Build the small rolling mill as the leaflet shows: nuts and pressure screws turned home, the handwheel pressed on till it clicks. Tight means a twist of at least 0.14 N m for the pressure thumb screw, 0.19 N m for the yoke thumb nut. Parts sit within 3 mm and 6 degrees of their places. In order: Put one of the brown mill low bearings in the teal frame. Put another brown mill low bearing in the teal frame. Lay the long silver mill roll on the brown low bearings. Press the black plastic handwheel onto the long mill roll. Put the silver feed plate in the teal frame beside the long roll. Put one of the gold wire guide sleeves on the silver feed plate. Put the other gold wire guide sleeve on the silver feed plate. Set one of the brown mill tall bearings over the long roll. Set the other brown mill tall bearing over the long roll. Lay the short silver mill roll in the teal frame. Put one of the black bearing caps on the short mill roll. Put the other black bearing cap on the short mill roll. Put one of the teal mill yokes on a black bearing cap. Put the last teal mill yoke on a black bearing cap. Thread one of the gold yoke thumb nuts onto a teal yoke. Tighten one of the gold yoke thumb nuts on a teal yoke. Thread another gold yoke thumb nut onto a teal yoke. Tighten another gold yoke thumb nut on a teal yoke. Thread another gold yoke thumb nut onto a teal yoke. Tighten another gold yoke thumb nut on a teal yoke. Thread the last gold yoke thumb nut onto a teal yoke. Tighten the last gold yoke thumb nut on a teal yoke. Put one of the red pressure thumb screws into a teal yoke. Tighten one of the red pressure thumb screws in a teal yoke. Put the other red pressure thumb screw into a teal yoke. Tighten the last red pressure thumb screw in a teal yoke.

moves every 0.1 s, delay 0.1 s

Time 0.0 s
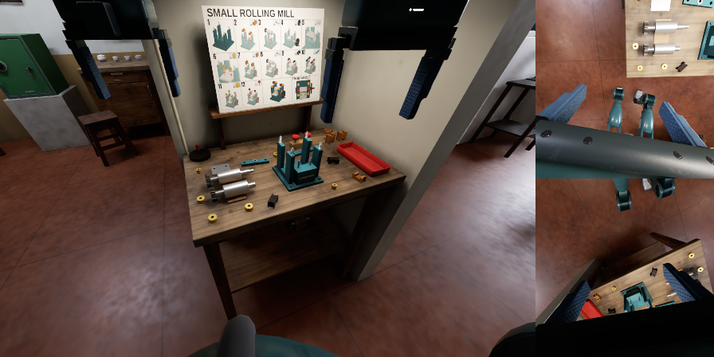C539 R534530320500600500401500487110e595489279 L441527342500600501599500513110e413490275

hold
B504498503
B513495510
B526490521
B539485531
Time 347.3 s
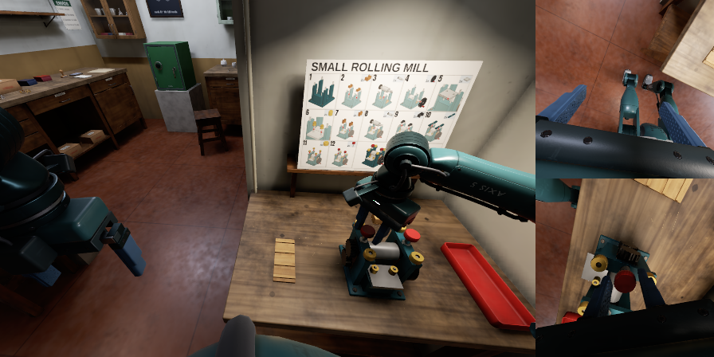C539 R556601323501600500441500581040e619555283 L436575286501600500599499513110e373512246

R500500501499443500500
R499500500500443500500
R500500500500443500500
R500500500500444500500
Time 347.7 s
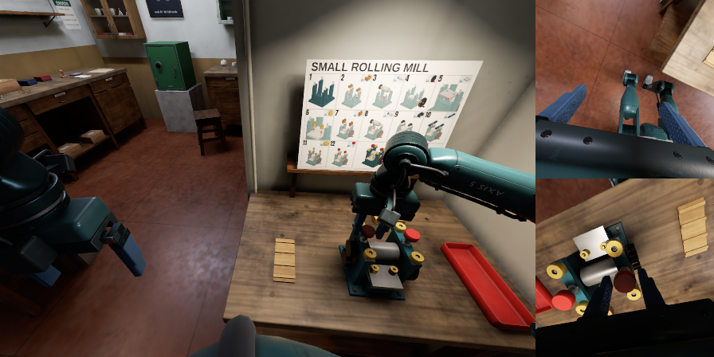C539 R556601323500600500401500511040e619555283 L436575286501600500599499513110e373512246

R500500500500444500500
R500500500500448500461
R500500500500466500500
hold
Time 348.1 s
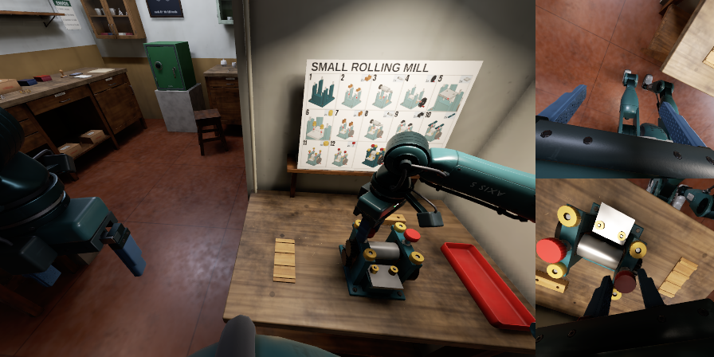C539 R556601323500600500423500437034e619555283 L436575286501600500599499513110e373512246

R501500500500498500500
R501500500500504500500
R501500500500523500500e499496501
R500500500500544500500
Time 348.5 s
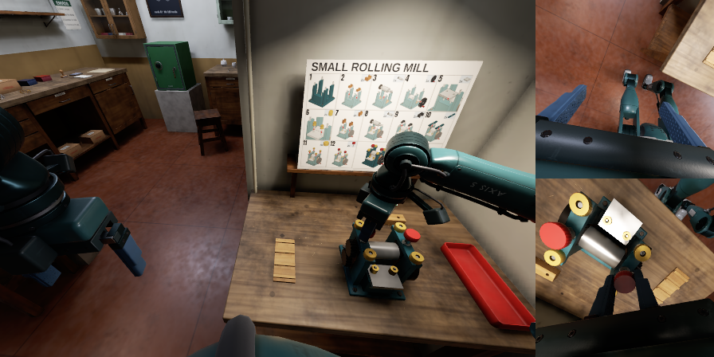C539 R556601323500600500429500429029e619555283 L436575286501600500599499513110e373512246

R500500500500554500500
R501500500500556500500
R501500500500556500500
R500500500500557500500
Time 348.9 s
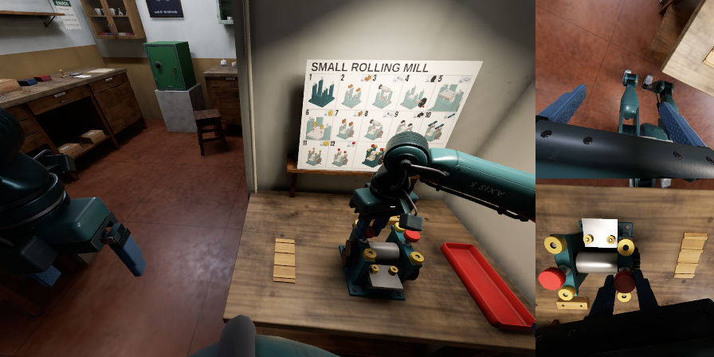C539 R556601323500600500400500492029e619554283 L436575286501600500599499513110e373512246

R500500500500556500500
R500500500500556500500
R500500500500557500500
R500500500500557500500
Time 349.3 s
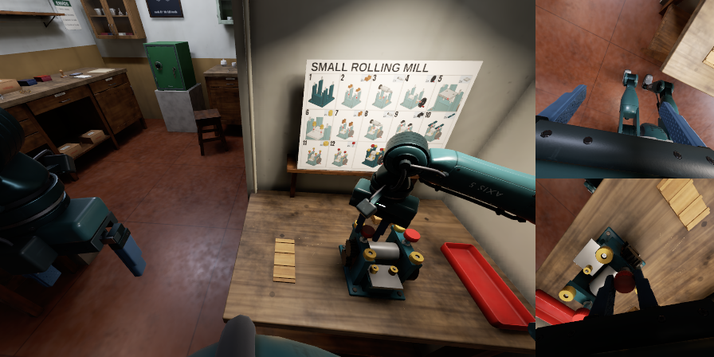C539 R556601323500600500426500567029e619555283 L436575286500600500599499513110e373512246

R500500500500557500500e499498501
R500500500500557500500
R500500500500556500500
R500500500500556500500
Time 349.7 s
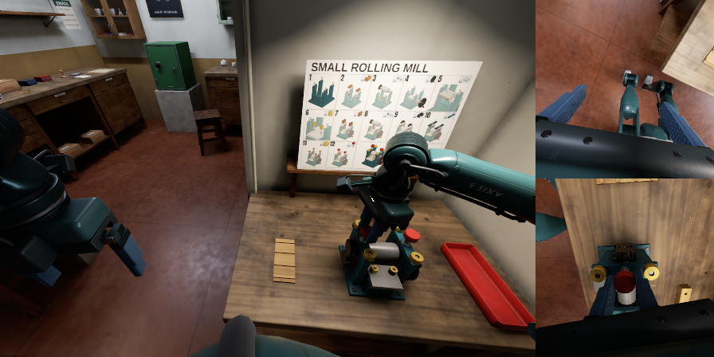C539 R556601323500600500500500600029e619555283 L436575286500600500599499513110e373512246

R500500500500557500500
R500500500500557499500
R500500500500557499500
R500500500500556500500
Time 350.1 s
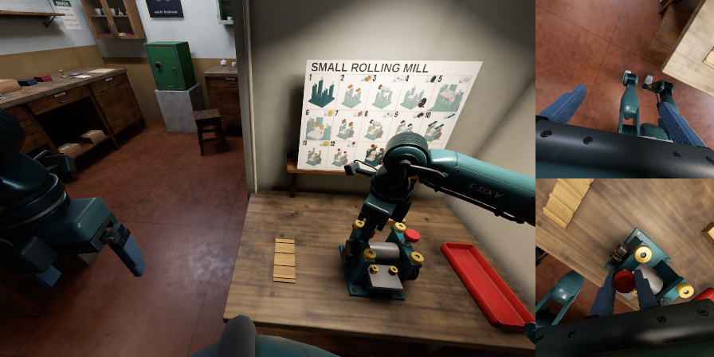C539 R556601323500600500573500568029e619556283 L436575286500600500599499513110e373512246

R500500500501556500500
R500500500501556499500
R500500500500557500500e499499501
R501500500500557500500
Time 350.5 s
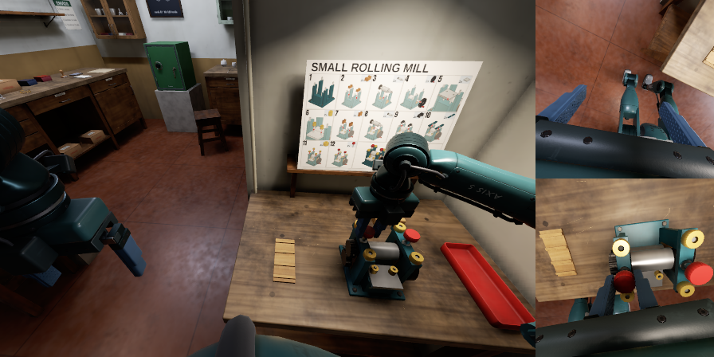C539 R556601323500600500600500493029e619557283 L436575286500600500599499513110e373512246

R501500500500557499500
R501500500500557499500
R501500500500556500500
R501500500500556500500
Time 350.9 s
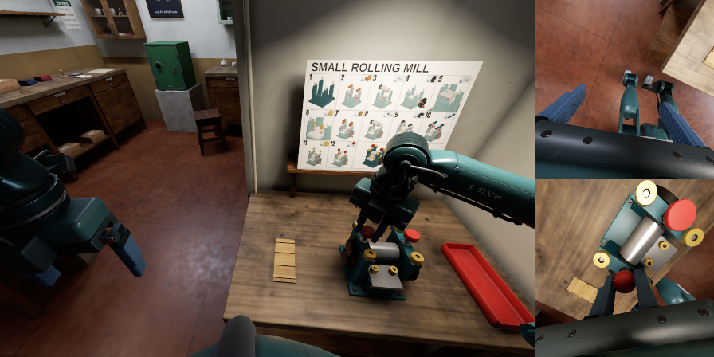C539 R556601323500600500563500422029e619558283 L436575286501600500599499513110e373512246

R501500500500557499500
R501500500500554500500
R501500500500534500500
hold
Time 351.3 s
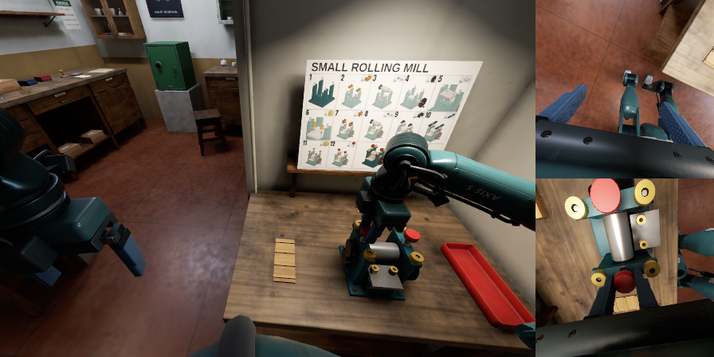C539 R556601323500600500488500401029e619559282 L436575286501600500599499513110e373512246

hold
hold
R501500500500500499511
Re499496502
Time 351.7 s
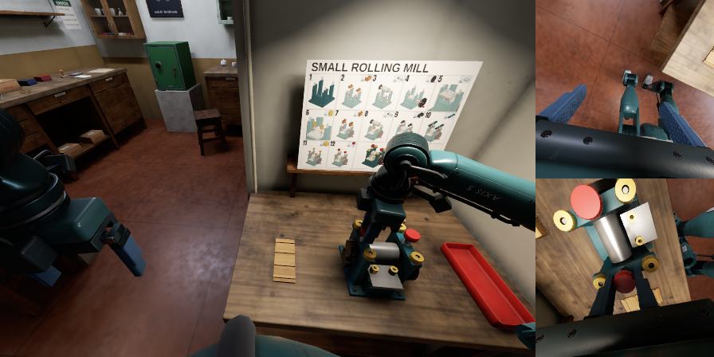C539 R556601323500600500476500403029e619559282 L436575286501600500599499513110e373512246

hold
hold
R499500500500487500500
R500500500500465500500
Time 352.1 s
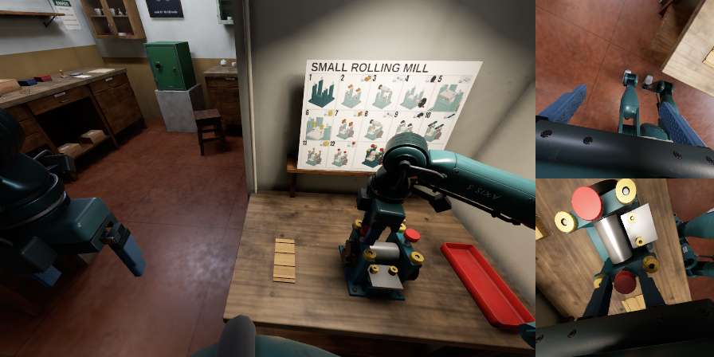C539 R557601323501600500476501403040e619558283 L436575286501600500599499513110e373512246

R500500500500450500500
R500500500499444500500
R500500500499443500500
R500500500500444500500
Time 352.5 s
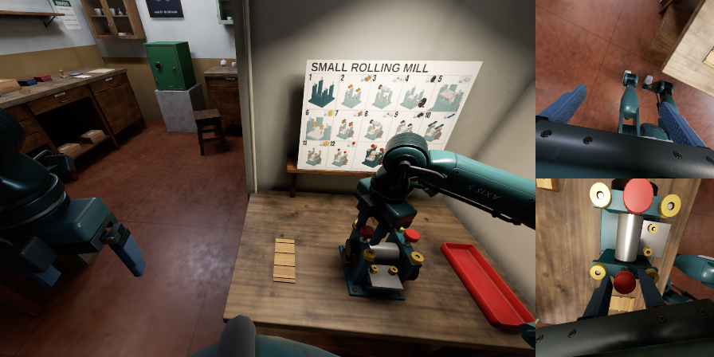C539 R556601323501600500538500407040e618558283 L436575286500600500599499513110e373512246

R500500500500444501500
R500499500500444500500
R500499500500444500500
R499500500500443500500
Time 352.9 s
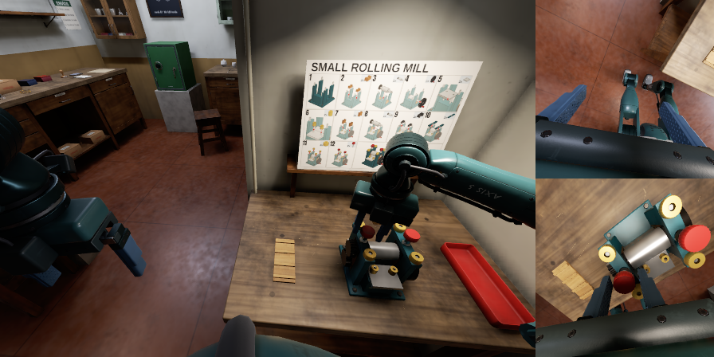C539 R556601323500600500593500464040e619557283 L436575286500600500599499513110e373512246

R500501500499443500500e501497500
R500500500500443500500
R500500500500443500500
R500500500500444500500
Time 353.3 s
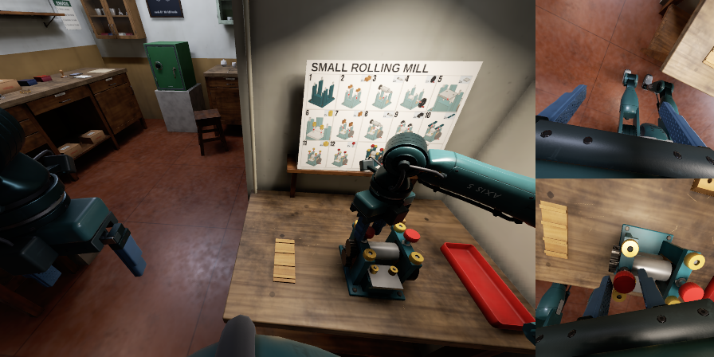C539 R556601323500600500590500545040e619557283 L436575286500600500599499513110e373512246

R500500500500443500500
R500500500500444500500
R500500500499443500500
R500500500499444500500
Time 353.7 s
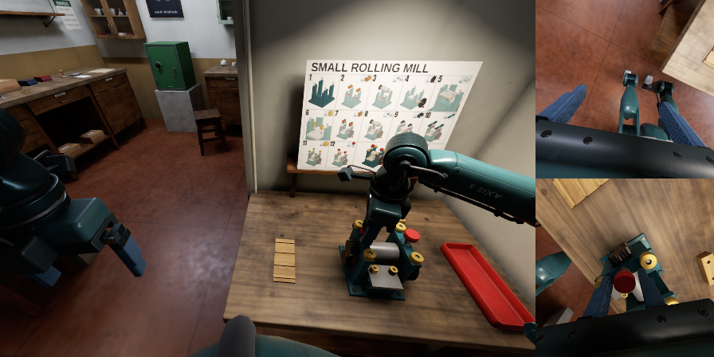C539 R556601323500600501528499596040e619556283 L436575286500600500599499513110e373512246

R500500500500443500500e501495500
R500500500500443500500
R501500500500444500500
R500500500500443500500
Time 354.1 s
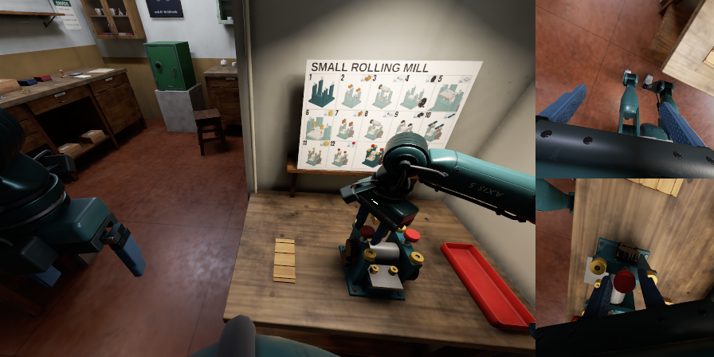C539 R556601323501600500449500586040e619555283 L436575286501600500599499513110e373512246

R500500500500443500500
R500500501500443500500
R500500501499443500500
R500500500499444500500
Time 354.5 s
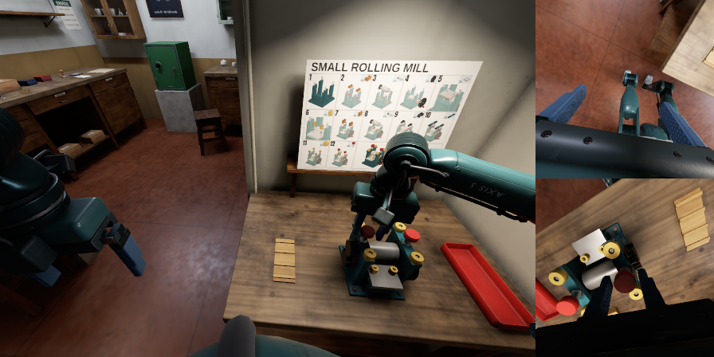C539 R556601323500600501402500521040e619555283 L436575286501600500599499513110e373512246

R500500500500443500500
R500500500500444500500
R500500500500456500461
R500500500500478500500
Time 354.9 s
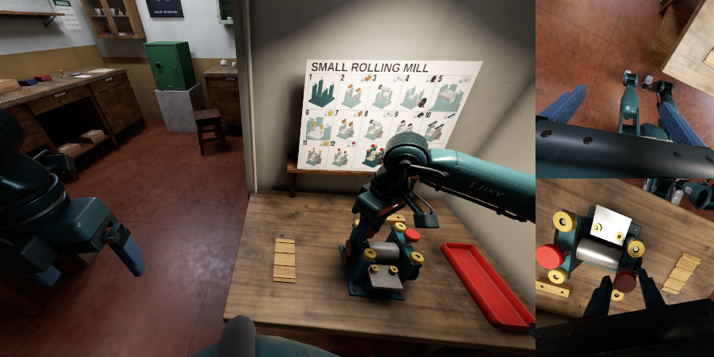C539 R556601323500600500418500443040e619555283 L436575286501600500599499513110e373512246

R500500500500493500500
hold
hold
hold
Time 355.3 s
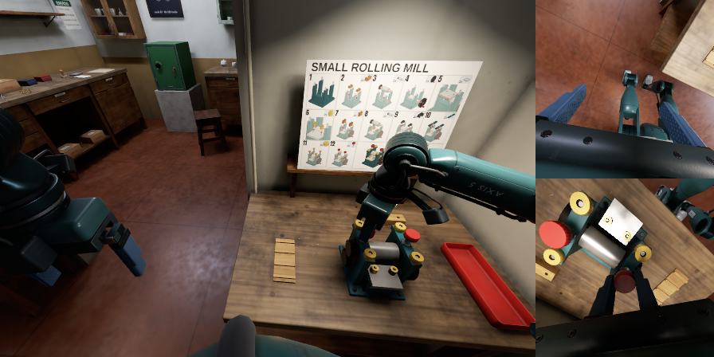C539 R556601323500600500431500427029e619555283 L436575286501600500599499513110e373512246

R501500500500513500500e500497500
R501500500500535500500
R501500500500551499500
R501500500500556499500
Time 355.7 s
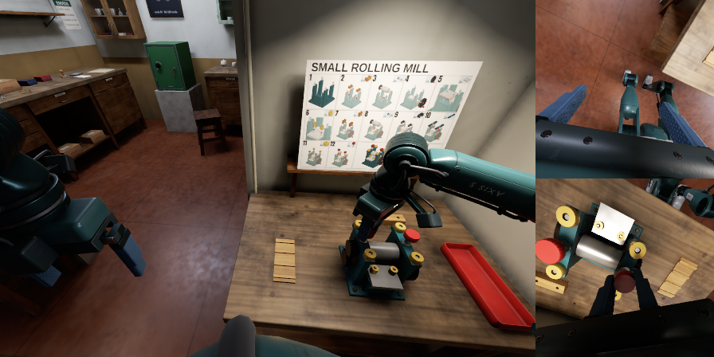C539 R556601323500600500412500453028e619555283 L436575286501600500599499513110e373512246

R501500500500557500500
R500500500500557500500
R500500500500556499500
R500500500500556499500e500498501
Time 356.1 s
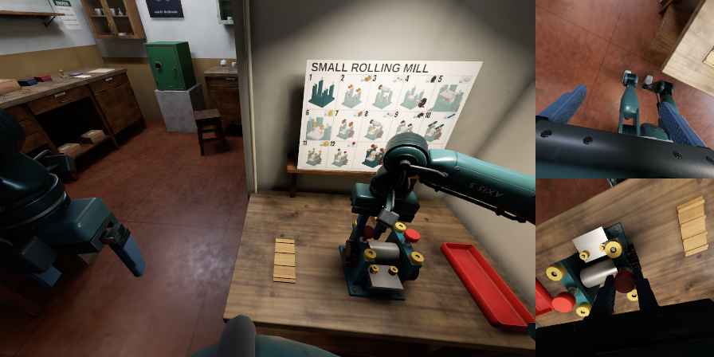C539 R556601323500600500405500532028e619555283 L436575286501600500599499513110e373512246

R500500500500557500500
R500500500500557499500
R500500500500556499500
R500500500500557500500
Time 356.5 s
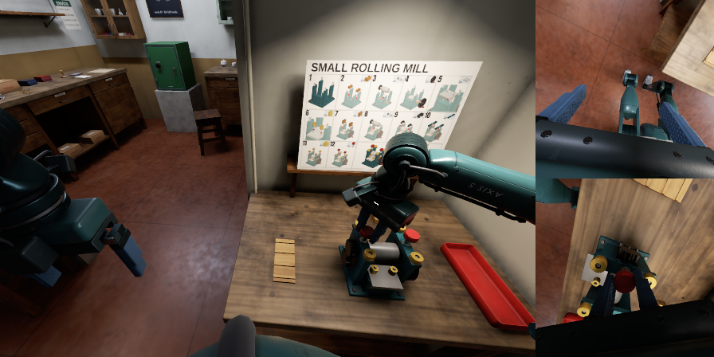C539 R556601323500600500460500592028e619555283 L436575286500600500599500513110e373512246

R500500500500556500500
R500500500500556499500
R500500501500556500500
R500500501500557500500
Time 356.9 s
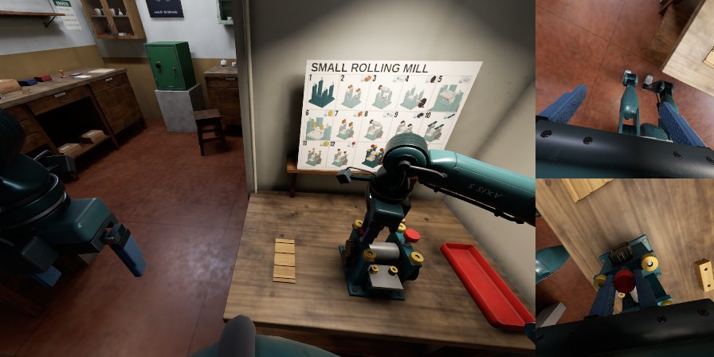C539 R556601323500600500539500592028e619556283 L436575286500600500599500513110e373512246

R500500501500557499500
R500500501500558500500
R500500501501557500500e500499500
R500500501501557499500
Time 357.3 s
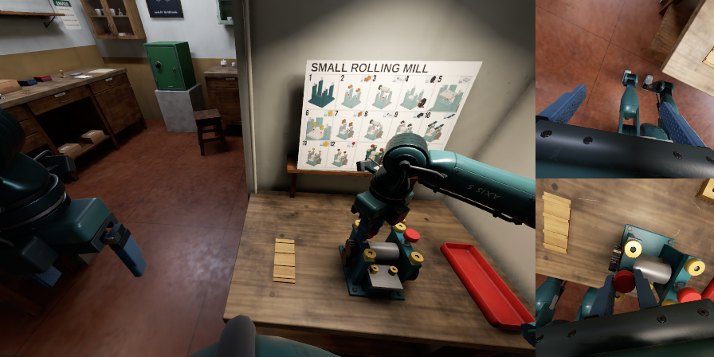C539 R556602323500600500594500534028e619557283 L436575286501600500599499513110e373512246

R500500501500557500500
R500500501500556500500
R501500501500556499500
R501500501500557499500
